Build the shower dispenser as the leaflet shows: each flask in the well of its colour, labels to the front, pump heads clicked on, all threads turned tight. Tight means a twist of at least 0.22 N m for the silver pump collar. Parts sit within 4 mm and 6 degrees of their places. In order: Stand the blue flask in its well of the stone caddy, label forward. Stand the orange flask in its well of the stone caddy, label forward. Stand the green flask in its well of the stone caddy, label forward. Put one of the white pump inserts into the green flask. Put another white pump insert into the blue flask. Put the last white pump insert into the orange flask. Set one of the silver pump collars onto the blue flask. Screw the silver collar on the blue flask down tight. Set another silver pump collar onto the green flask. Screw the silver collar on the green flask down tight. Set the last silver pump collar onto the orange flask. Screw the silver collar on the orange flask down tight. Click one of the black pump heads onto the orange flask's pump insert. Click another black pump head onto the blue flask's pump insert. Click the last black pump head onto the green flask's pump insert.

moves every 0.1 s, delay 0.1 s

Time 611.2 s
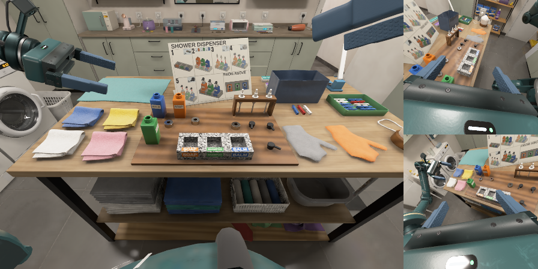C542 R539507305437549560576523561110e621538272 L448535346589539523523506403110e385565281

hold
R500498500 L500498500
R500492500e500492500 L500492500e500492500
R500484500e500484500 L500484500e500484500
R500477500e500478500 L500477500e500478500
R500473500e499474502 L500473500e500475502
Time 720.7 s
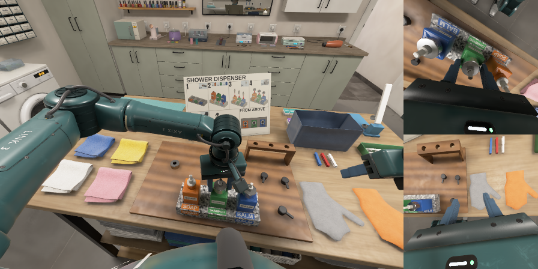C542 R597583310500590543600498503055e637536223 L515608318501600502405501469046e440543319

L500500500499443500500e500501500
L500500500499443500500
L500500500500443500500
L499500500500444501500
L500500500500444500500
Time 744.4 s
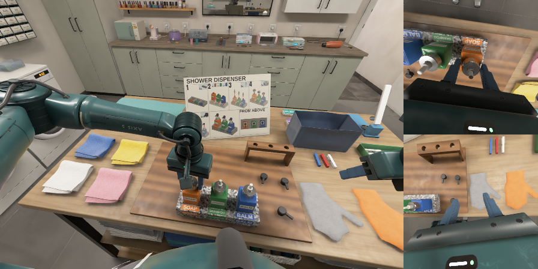C542 R597584310500590543600498503055e637536223 L494608321500600502401500514046e421538315

L500500500499438500500
L500500500499438500500
L500500500500438500500
L500500500500439500500
L500500500500439500500e497503499
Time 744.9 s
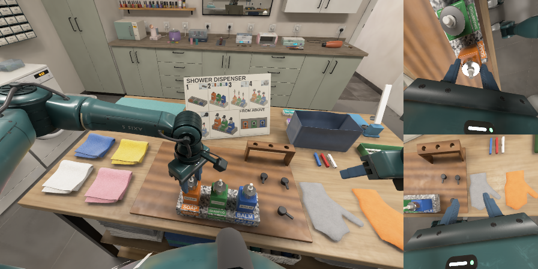C542 R597583310500590543600498503055e637536223 L494608321500600501444501417046e420539315

L500500500500438500500
L500500500500438500500
L500501500500438500500e497504499
L500500500500438500500
L500500500500438500500
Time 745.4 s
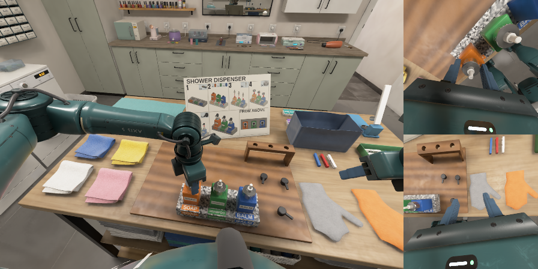C542 R597584310500590543600498503055e637537223 L494609321501600501550500413046e420542315

L500500500500439500500
L500500500500439500500e500502500
L500500500500438500500
L501500500500438500500
L500500500500438500500
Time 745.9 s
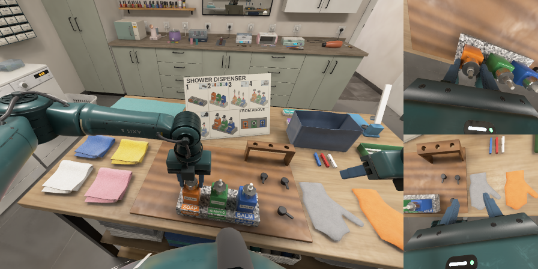C542 R597583310500590543600498503055e637536223 L494608321501600502598499518046e419544314

L500500500500442500500
L500500500500463500500
L500500500500486500500
hold
hold
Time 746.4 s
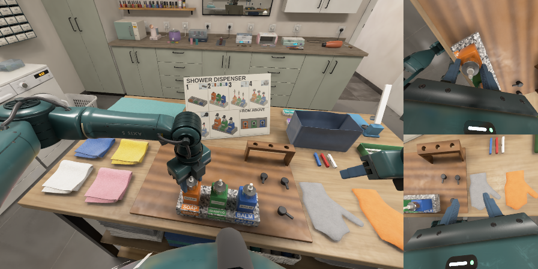C542 R597583310500590543600498503055e637536223 L494608321501600502574498567046e419546314

L500500500500500500480
hold
hold
hold
L500500500500505500500
L500500500500525500500
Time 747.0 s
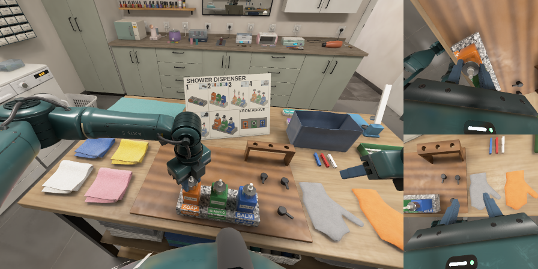C542 R597583310500590543600498503055e637536223 L494608321501600502574498567036e419546314

L500500500500547500500e500493501
L500500500500559500500
L500500500500562501500
L500500500500563501500
L500500500500562501500e500494501
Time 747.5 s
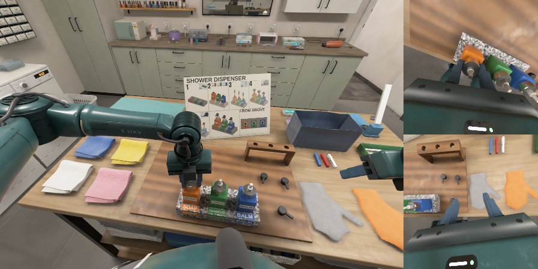C542 R597583310500590543600498503055e637536223 L494608321501600502600499494035e419544315

L500500500501562500500
L499500500501562500500
L499500501501562501500e501493501
L500500501501562501500
L500500501501562501500
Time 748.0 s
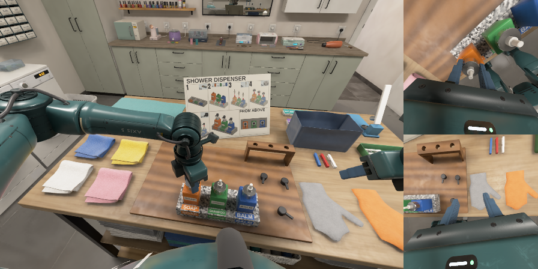C542 R597584310500590543600498503055e637536223 L494608321501600502538501408035e420541315

L500500501501562501500
L500500501501563501500e501494501
L500500501501563501500
L500500501501562500500
L500500501501562500500e501492501
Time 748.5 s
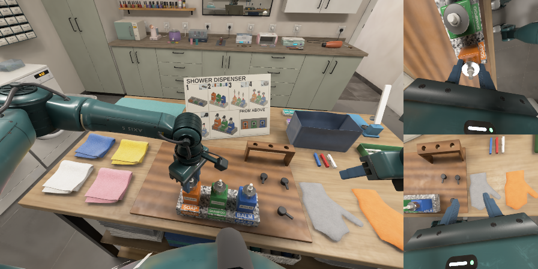C542 R597584310500590543600498503055e637536223 L494609321500600502433501426035e420539315

L500500500501562500500
L500500500501562500500
L500500500500562500500
L501501500500562501500
L501501500500562501500e502494501
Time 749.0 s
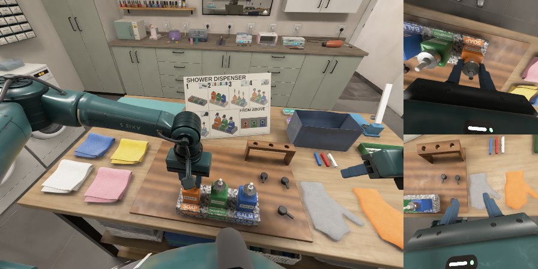C542 R597583310500590543600498503055e637536223 L494608321501600503404500527035e420535315

L500500500500558501500
L500500500500538500500
hold
hold
L500500500500500500500
